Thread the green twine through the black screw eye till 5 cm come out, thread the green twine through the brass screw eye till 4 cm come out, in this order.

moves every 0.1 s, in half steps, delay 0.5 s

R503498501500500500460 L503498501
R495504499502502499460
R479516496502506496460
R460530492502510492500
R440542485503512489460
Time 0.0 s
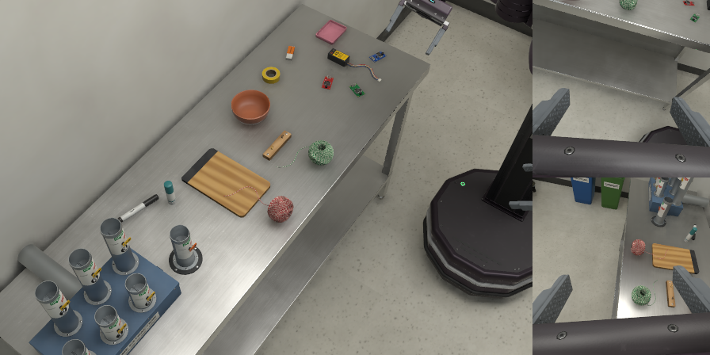C556 R588802562449554433415477547110e642799671 L654846476435564541547491588110e771817461

R426550482503514486460
R421554482505518485473
R421554482505520485500
R421554482505518485500
R422554484505518485500
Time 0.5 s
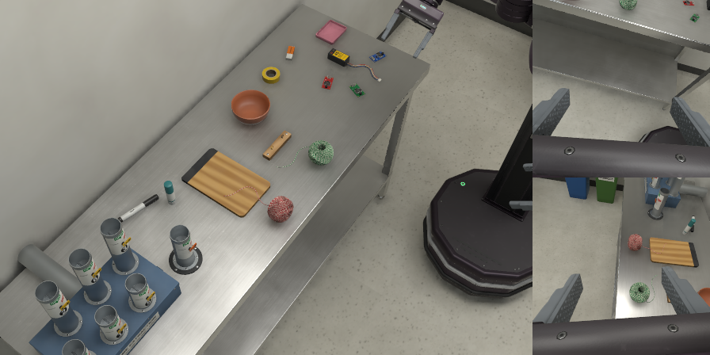C556 R578808559448559438417481552072e635795668 L654845476435564541547491588110e771817461

R422554484506518487500
R421554482506518487500
R420554480505518485500
R422552479505518485500
R423552481505518485500
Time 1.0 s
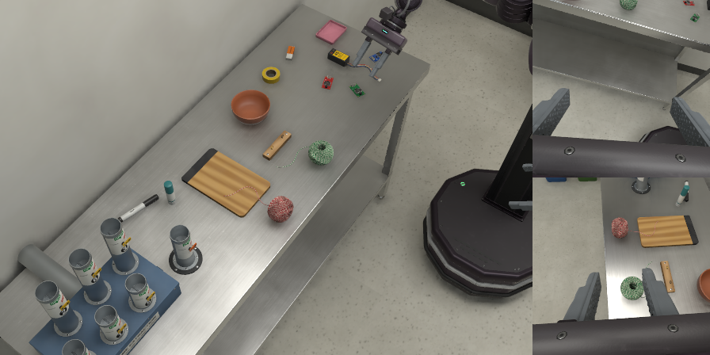C556 R557823554448569449423490563045e621793658 L654845476435564541547491588110e771817461

R427550484506518487500
R430548484506516487500
R445538487504512491500
R464524491501510495500e483504449
R482508497501506497500
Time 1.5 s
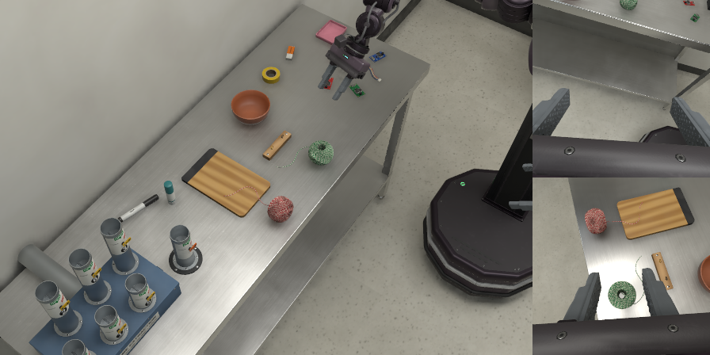C556 R532840548453580462435498576045e603801636 L654845476435564541547491588110e771817461

R496498500
hold
hold
hold
hold
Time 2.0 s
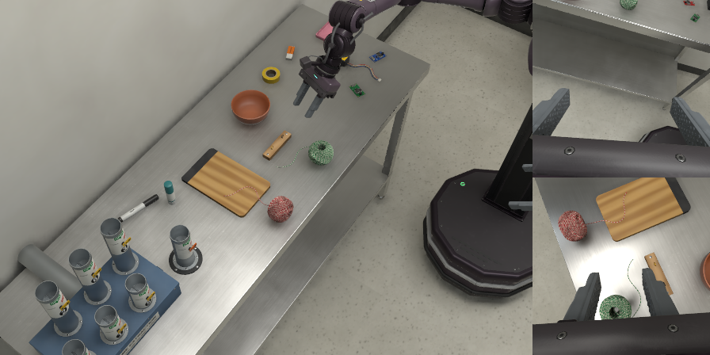C556 R518850545456585470444500583045e597804621 L654846476435564541547491588110e771817461

R504496500
R506494499
hold
hold
hold
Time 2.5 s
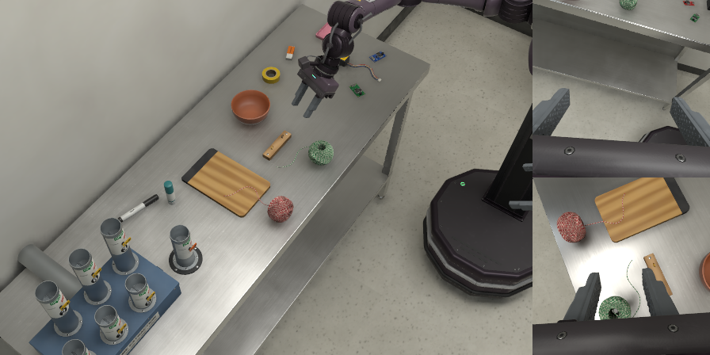C556 R518850545456585470444500583045e597804621 L654845476435564541547491588110e771817461

L503500501
R504504502e498508492 L503506501e496508500
R504514502e498520492 L504518502e496518500
R503526501e498530492 L504528502e496528500
R504538500e498534492 L504538500e497534499
R504544500e499540494 L503544498e497540499
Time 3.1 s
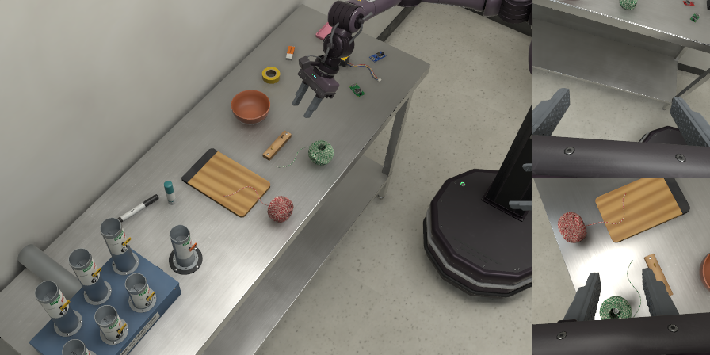C556 R518850545456585470444500583045e597804621 L654845476435564541547491588110e771817461

R503540501e498542492 L503542501e496542500
R503536501e498538492 L503536501e496540500
R505536501e498538492 L504536502e495538499
R504536502e498542492 L504538502e495540499
R503536501e498542492 L503538501e495542499
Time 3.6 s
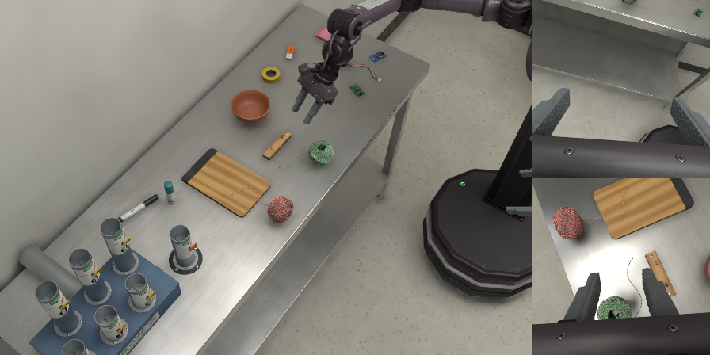C556 R518859545456585470444500583045e597812621 L654855476435564541547491588110e772825462

R504538500e498544492 L502538499e495542499
R504542500e498546492 L503542501e496544500
R503540501e498542492 L503540501e496542500
R503536501e498540492 L503538501e496540500
R504532502e498538492 L503534501e495536499
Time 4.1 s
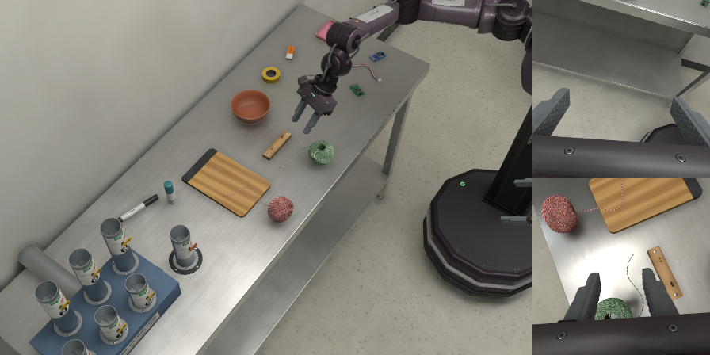C556 R518869545456585470444500583045e597821621 L654865477435564541547491588110e772834462

R504534502e498538492 L504536502e497538499
R503536501e498542492 L504538500e497540499
R504538500e498544492 L504538500e496542500
R504536500e498540492 L503536501e495538499
R503532501e498538492 L503534501e495538499
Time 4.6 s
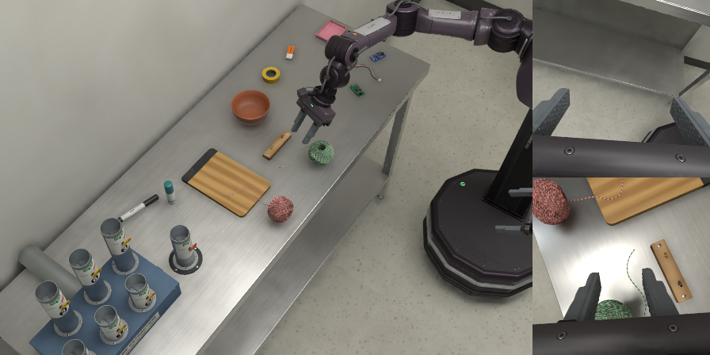C556 R518882545456585470443500583045e597835621 L654877476435564541547491588110e771848462

R503526501e497538490 L503528501e495538499
R503516501e497528490 L503518501e495526499
hold
hold
hold
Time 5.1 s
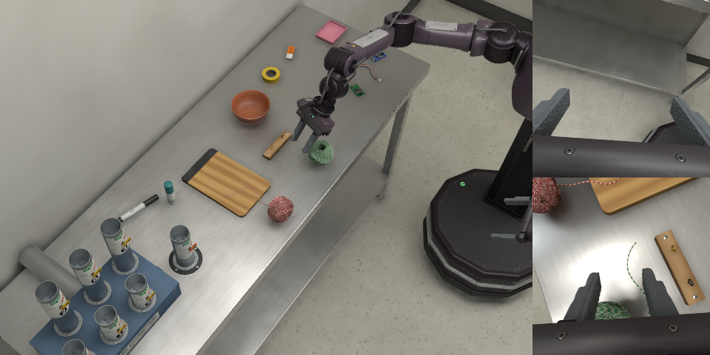C556 R518892545456585470444500583045e597846621 L654888476435564541547491588110e772859462

hold
hold
R497510499504506495468
R489522497507510489500
R481532493509514483500
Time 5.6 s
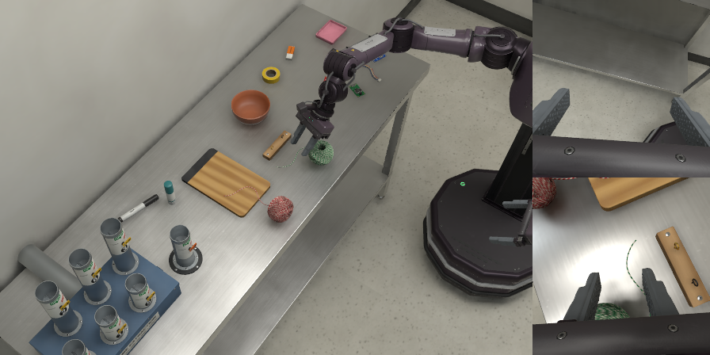C556 R518894545456585470444500583045e597849621 L654890476435564541547491588110e771862461

R480540494511520479500
R482538494512518481500
R486530497510516485500
R495524499505512490500
R498522501504506495500
R500522504
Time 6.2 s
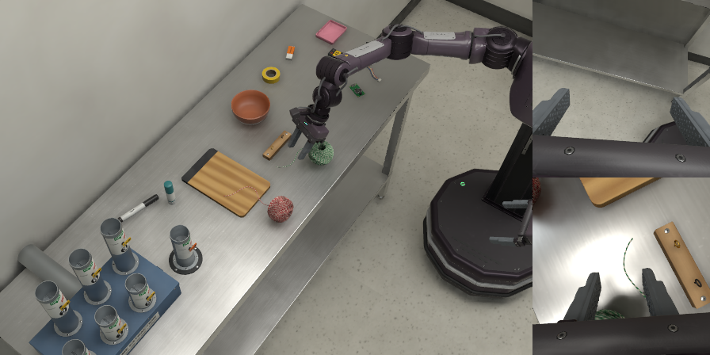C556 R515899545462589477449501586045e595849611 L654890476435564541547491588110e771862461

R504522502
R504516502
hold
hold
hold
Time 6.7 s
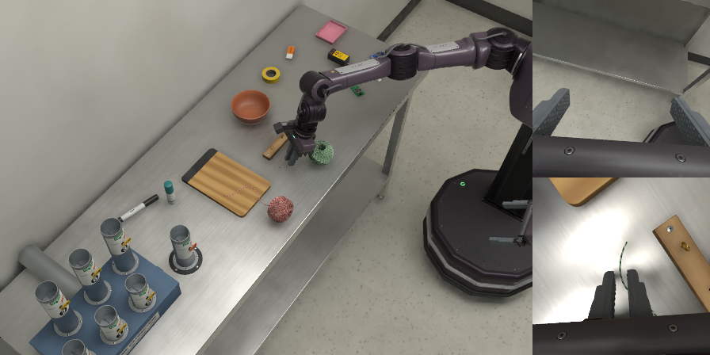C556 R511909543472595488461500592013e595846587 L654890476435564541547491588110e771862461

R505504501500500500497
hold
hold
hold
R504504500500500500497
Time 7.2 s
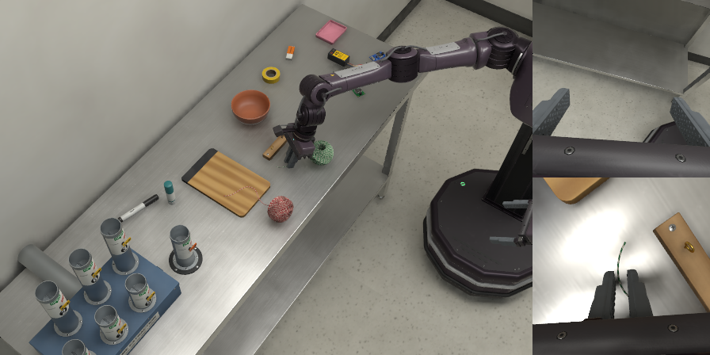C556 R511911543472595488461500592012e595846587 L654890476435564541547491588110e771862461

hold
R505504501500500500497
hold
R504504502
hold
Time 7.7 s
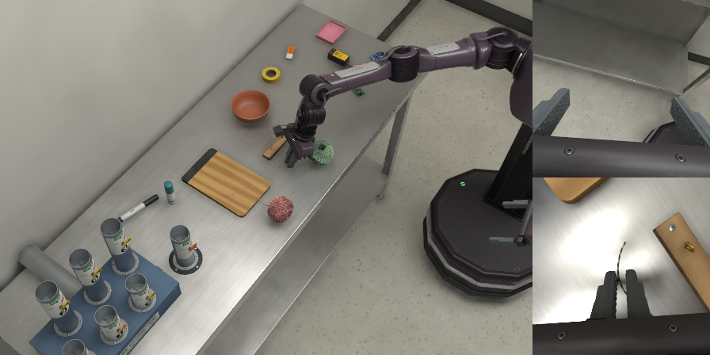C556 R511911543472595488461500592005e595847587 L654890476435564541547491588110e771862461

hold
hold
hold
hold
hold
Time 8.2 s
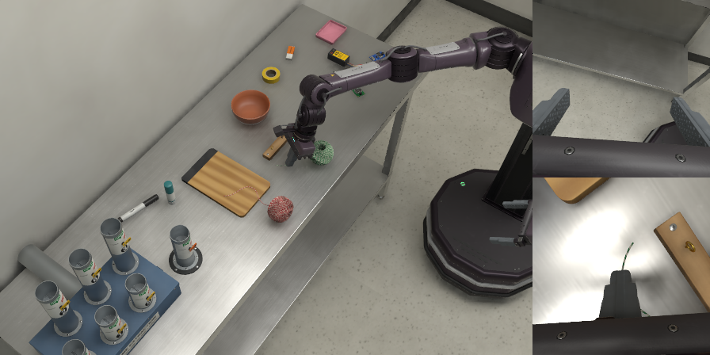C556 R511911543472595488461500592000e595847587 L654890476435564541547491588110e771862461

hold
hold
hold
hold
hold
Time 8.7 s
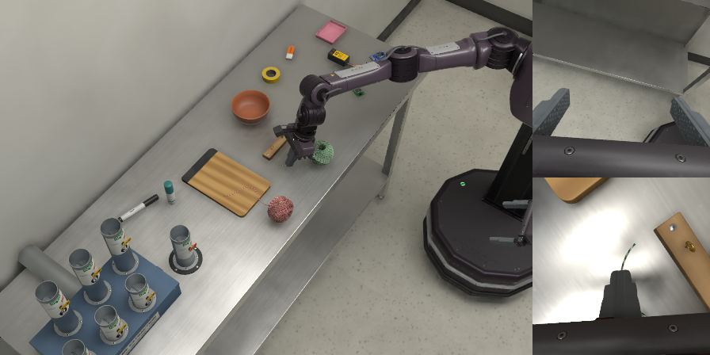C556 R511911543472595488461500592000e595847587 L654890476435564541547491588110e771862461

hold
hold
hold
hold
hold
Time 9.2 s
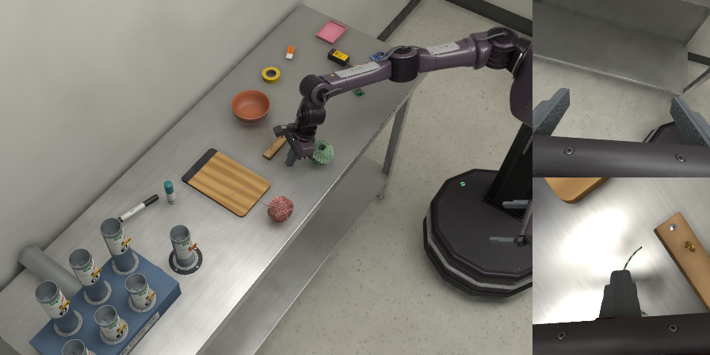C556 R511911543472595488461500592000e595847587 L654890476435564541547491588110e771862461

hold
hold
hold
hold
R504490502
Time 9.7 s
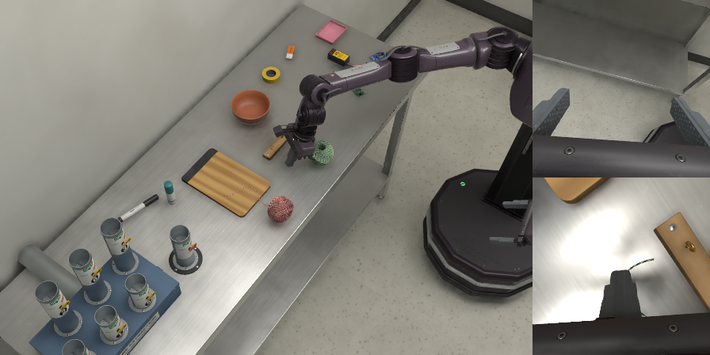C556 R511911543472595488461500592000e595847587 L654890476435564541547491588110e771862461

R503474501
R504464500
R508468502
R507480503
hold
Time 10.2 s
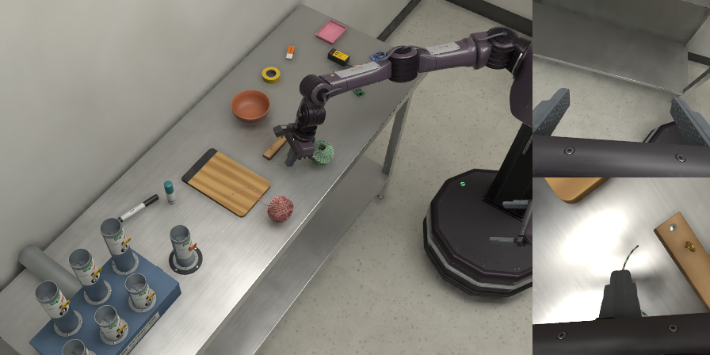C556 R511911543472595488461500592000e595846587 L654891476435564541547491588110e771862461

hold
hold
hold
hold
hold
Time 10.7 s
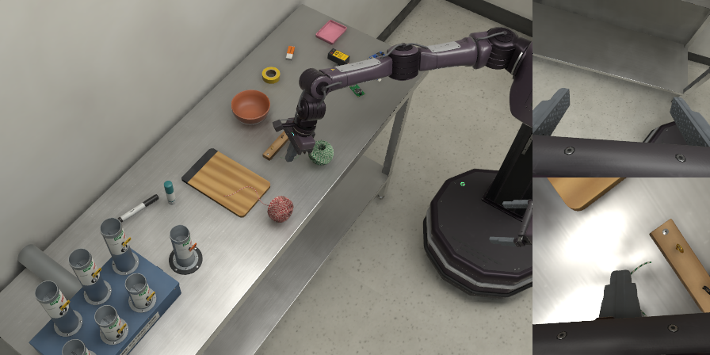C556 R511905543472595488461500592000e596843586 L654890476435564541547491588110e771862461

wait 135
R507494508499502505500
R509488515497506511500
R512486528496510516500
R514484531494512520500
R515484533491512524500
R516484530491512527500
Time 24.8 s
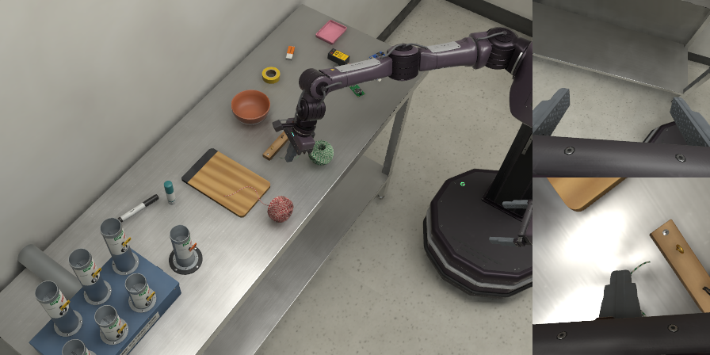C556 R511905543470595488462500592000e595844590 L654891476435564541547491588110e771862461

R516488530491512524500
R517490527492512521500 L503500501
R513494522494510518500
R509496515497506514500
R505496509
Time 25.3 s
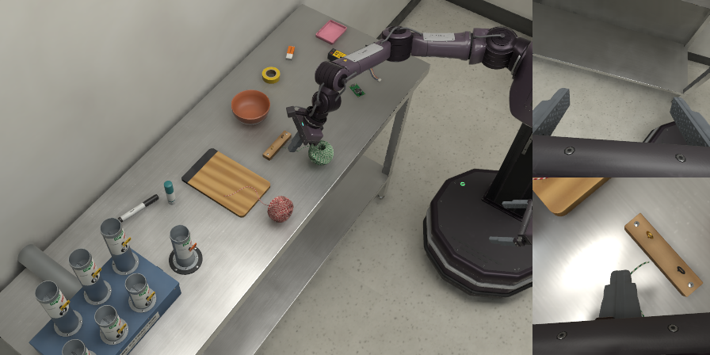C556 R514901552450586487473499596000e596850617 L654890476435564541547491588110e771862461

hold
R503498501500500500500
hold
hold
R495500503
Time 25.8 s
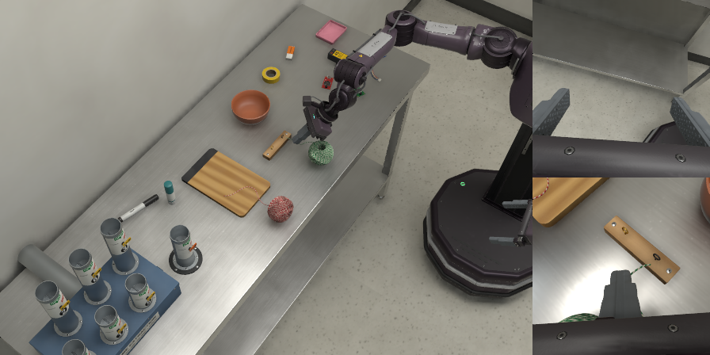C556 R516900557437577488480500598000e600849630 L654891476435564541547491588110e771862461

R485504507
R489504509
R494502509
R496500509
R496500509
R496504512
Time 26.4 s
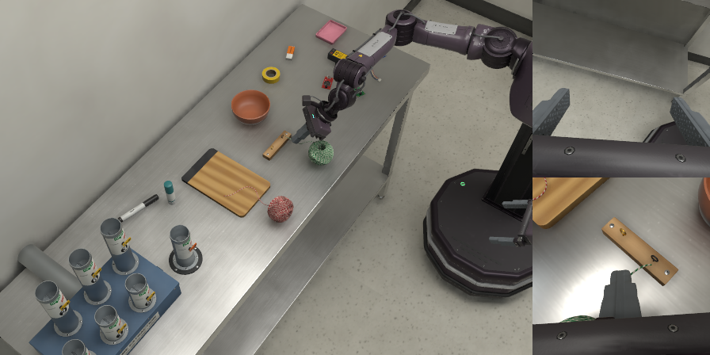C556 R514901558437577488480500598000e600850629 L654891476435564541547491588110e771862461

R494506513500502500500
R495504510500506500500
R495502510500512500500
R493500511500522500500
R490498511499528503500
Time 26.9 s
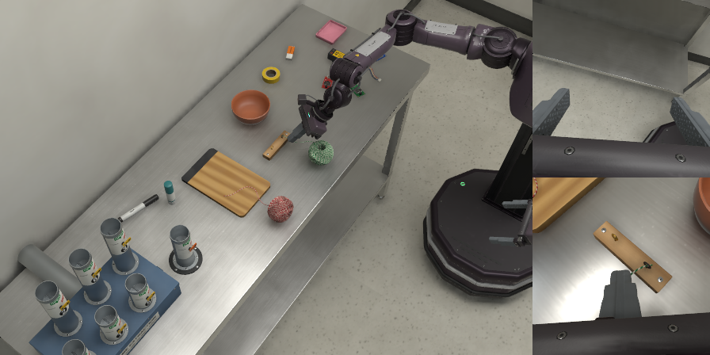C556 R512902561437577488480500598000e600850630 L654891476435564541547491588110e771862461

R489498509501530502500
R490498511500528500500
R494498509500522500500
R498498508500514500524
R502496503500508500500
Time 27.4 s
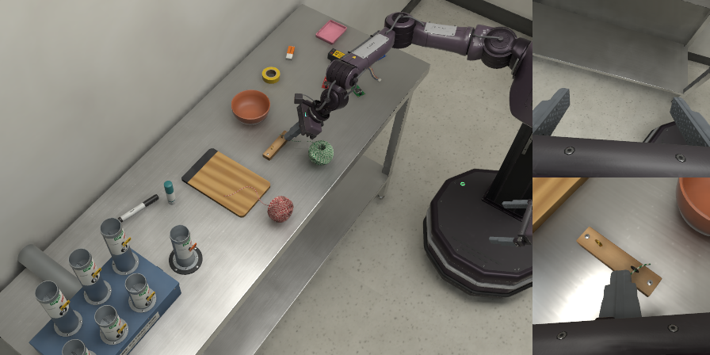C556 R509904563436577497496500600000e599851626 L654891476435564541547491588110e771862461

hold
hold
hold
hold
R501498502
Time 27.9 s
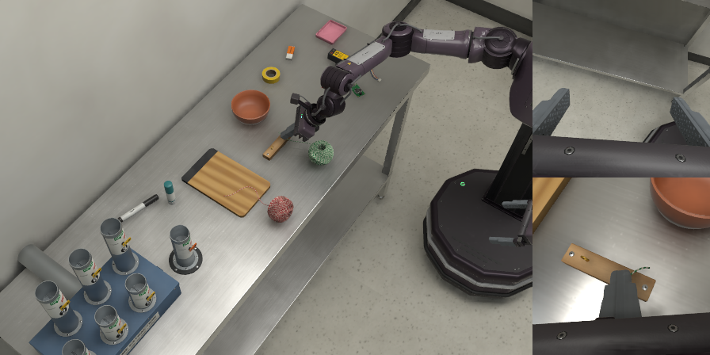C556 R507904565437577509514500599005e597852619 L654891476435564541547491588110e771862461

R496492505
R492486510
R493488511499508498500
R496494509497518495500
R498496504495524491500
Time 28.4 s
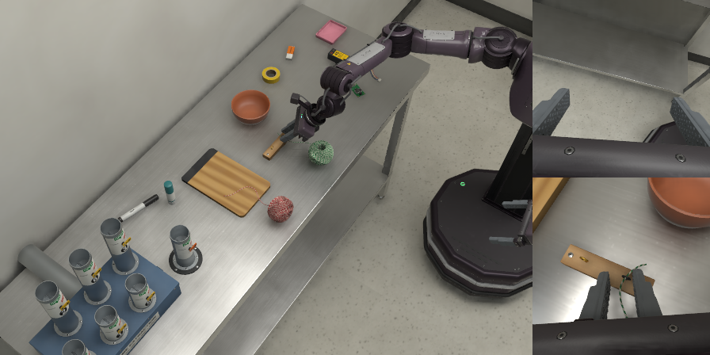C556 R507904566437577509514500599024e597852619 L654891476435564541547491588110e771862461

R499498505495528489500
R499498505495528489500
R500498507497528490500
R498498508497530490500
R500498507497530490500
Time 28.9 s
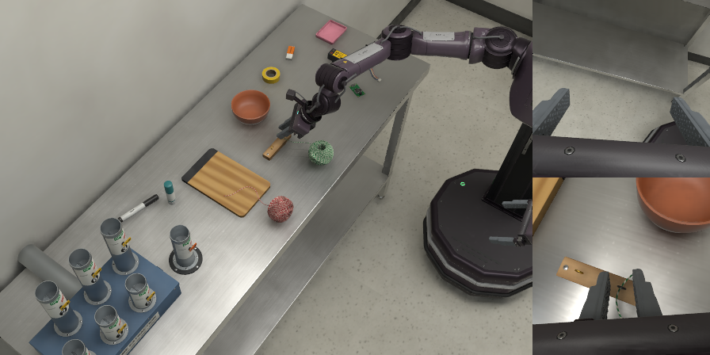C556 R504902568440579513523501597024e596852616 L654891477435564541547491588110e771862461

R500498504495526491500
R500498507495524491500
R501498506499520494500
R507498503500512496500
R507500503499506498500
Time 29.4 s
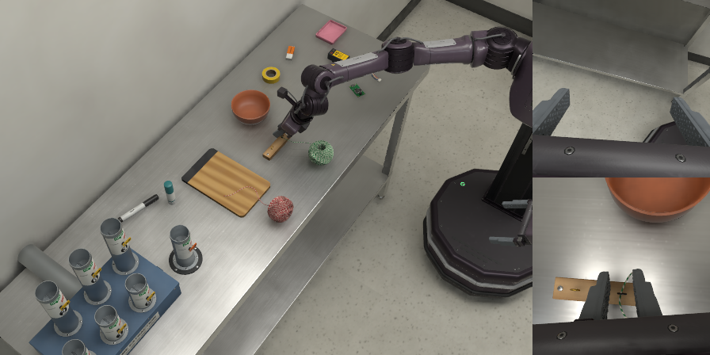C556 R503902569456586525552501586024e594848595 L654891476435564541547491588110e771862461

hold
hold
hold
hold
hold
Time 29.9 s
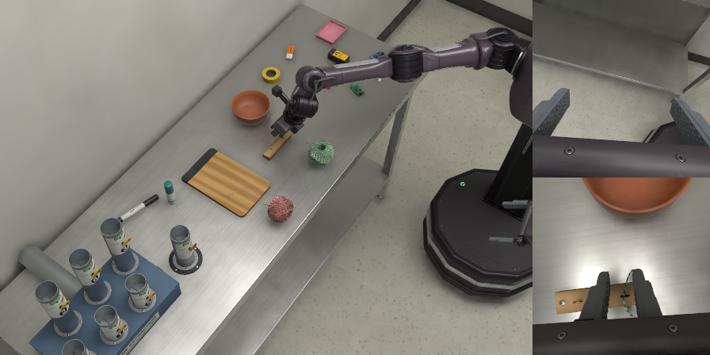C556 R502903570466589529564500577024e597841582 L654891476435564541547491588110e771862461

R509496504
R510496505
R509498504
hold
hold
hold
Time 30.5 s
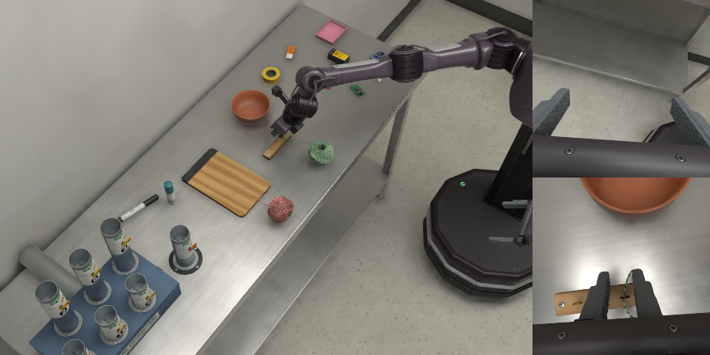C556 R502903570465589529564500576024e597841582 L654891476435564541547491588110e771862461

R507500500499496498497e499506503
R508504498498492497496e498510508
R508510498495490496500e498510508
R508510498494488494500e500508507
R509508499497490495497e498508504
R509504499498494497500e498506501
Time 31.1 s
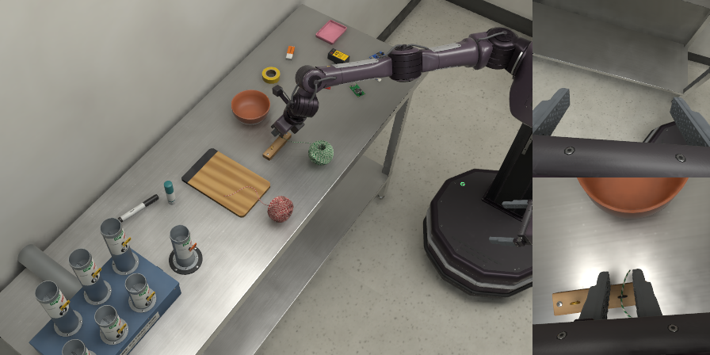C556 R503903570465589529564500577024e596842584 L654891476435564541547491588110e771862461

R506500499497496499497
hold
R507498503500500500500
R507498503500500500497
hold
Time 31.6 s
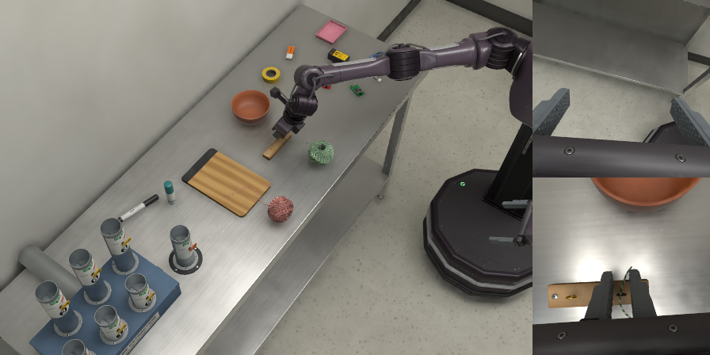C556 R503906570467592523557499582017e595844586 L654891476435564541547491588110e771862461

R505498501500500500497
L503498501
R505496501500500500497
R505496501
hold
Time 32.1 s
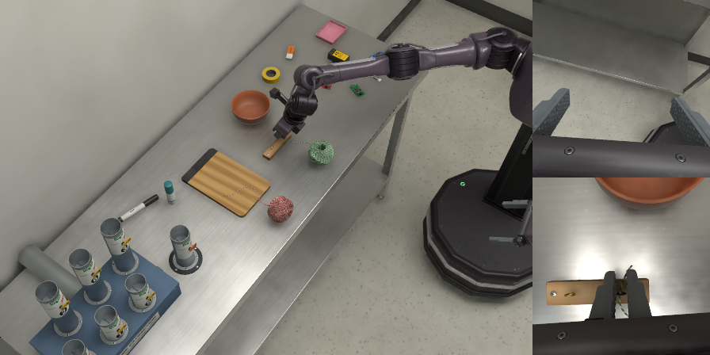C556 R503906569467592522556500583011e595845587 L654891476435564541547491588110e771862462

hold
hold
R500496504501500502500
R496496509502500503500e499508503
R495494510503500505500e500512507
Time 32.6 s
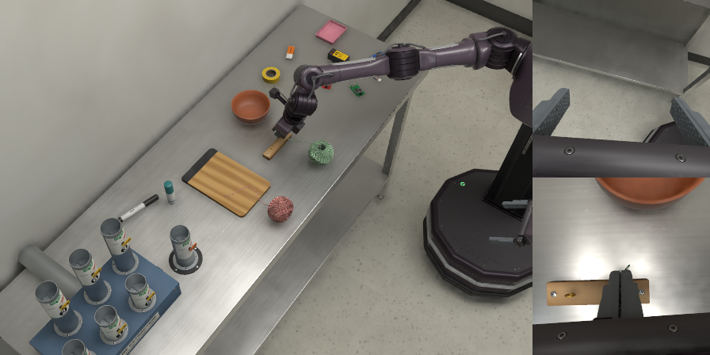C556 R503906569468592522556500583000e595844587 L654891476435564541547491588110e771862461

R495494510502500503523e502508503
Re498502497
R504498502
R505498501499500503500
hold
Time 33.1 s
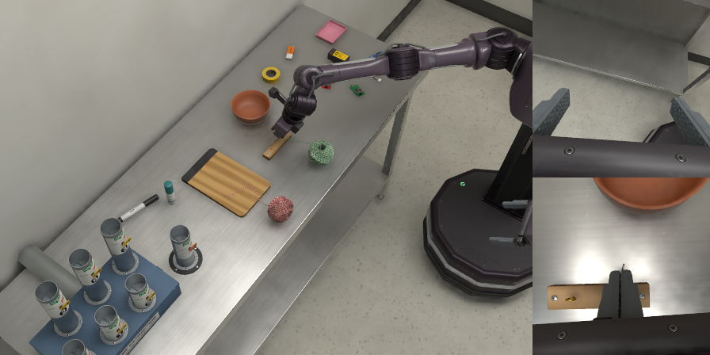C556 R502906571466591523556499583000e595846588 L654891476435564541547491588110e771862461

hold
hold
R508492498499500498500
R511488495498500497500
R513486494498500497500
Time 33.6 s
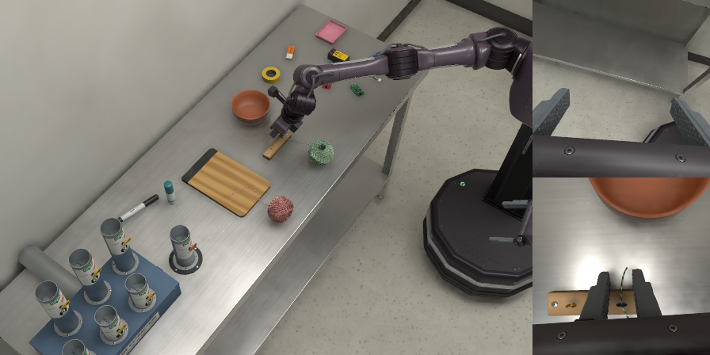C556 R501906571465591524556500583023e595847590 L654891476435564541547491588110e771862461

R512488497498500497500e502498496
hold
hold
hold
hold
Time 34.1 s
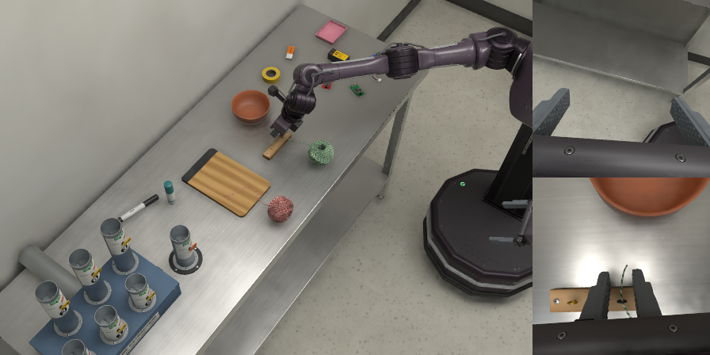C556 R502904571467591523556500583023e595845589 L654891476435564541547491588110e771862461

R506500499501496502497
R506506499501490502496
R506510499502488503500
R506510499500488504497
R508510498499490503500
R508506498501492502497
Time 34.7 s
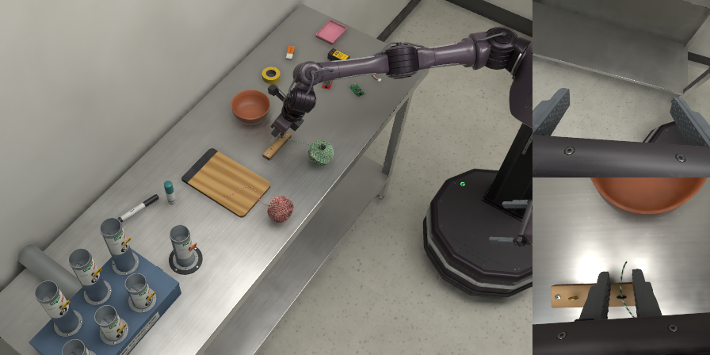C556 R502904570468592522556500583023e595845589 L654891476435564541547491588110e771862461

R506502499
R505498501500498500500
hold
R505498501500500500497
R504498500
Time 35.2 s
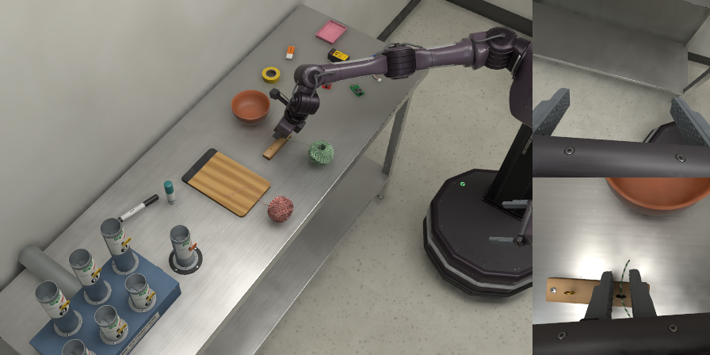C556 R503907569463591519547500589014e595851594 L654890476435564541547491588110e771862461

R504498500500500500497
hold
R505498501500500500497
hold
hold
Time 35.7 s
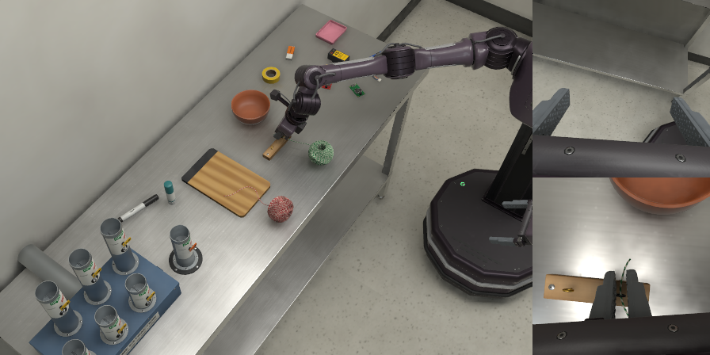C556 R503907569463591519545500589011e595851594 L654891476435564541547491588110e771862461

hold
hold
hold
hold
hold
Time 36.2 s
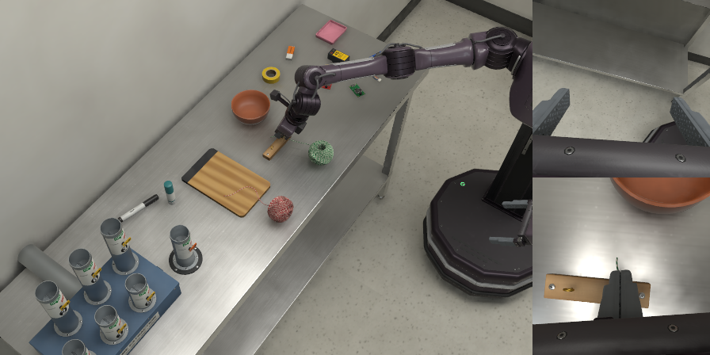C556 R503907569463591519545500589000e595851594 L654891476435564541547491588110e771862461

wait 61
R494492506502498508500
R484488508507498515500
R476484507512496523500
R473480502513494529500
R470476485512492528500
R469472465511492526500
R485472448509494523500
R505474443506500517500
R532480448502508508500
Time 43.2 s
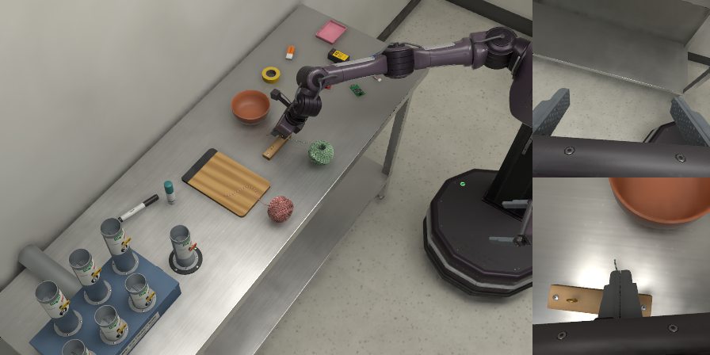C556 R498905570450583524543499590000e595855600 L654891476435564541547491588110e771862461

R552488459500514500500
R555502471498510492500
R551514481494502487500
R540518490493496485500
R528518492494494487500
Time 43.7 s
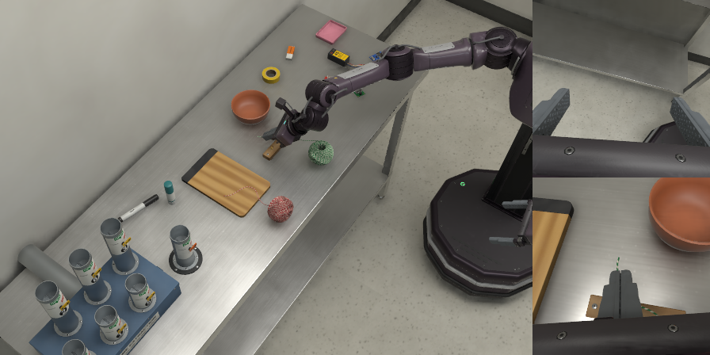C556 R494899559434570529540500592000e595856595 L654891476435564541547491588110e771862461

R517510497496496493500
hold
hold
hold
hold
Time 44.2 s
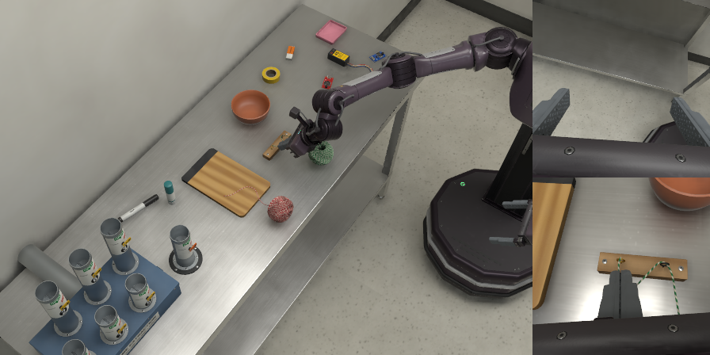C556 R506901552441576529544500590000e596858592 L654891476435564541547491588110e771862461

hold
R503496501
hold
R503498501
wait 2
R498500501
R493502504
R492502507
